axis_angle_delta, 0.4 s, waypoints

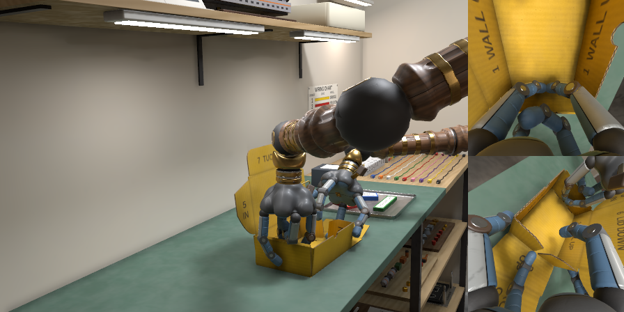R 698 -38 50, 8 77 -64, 100 -8 3, 159, tips 0 -92 178, 50 0 179, 1 87 179, -37 -7 180. L 703 180 34, 1 5 -100, -75 -67 -4, 15, tips 0 12 178, 12 0 179, -2 -23 179, 28 0 99. Base. Camera 202 1202 472, 52 -84 -17, -85 -53 -3

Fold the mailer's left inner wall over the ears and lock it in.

right position: -0.1 0.0 -0.3; rotation: 0.89 0.17 0.42 0.4; gripper: 14.4; thumb: 0.0 0.6 0.2; index: 0.0 0.0 0.0; middle: -0.1 0.0 -0.1; ring: -0.6 0.4 0.2
left position: 0.0 0.0 0.8; rotation: -0.97 0.23 0.00 2.7; gripper: 3.0; thumb: 0.0 1.2 0.1; index: 1.0 0.0 -0.1; middle: 0.1 -0.7 -0.1; ring: -1.4 -0.1 3.1
base: 0.0 0.0 0.0
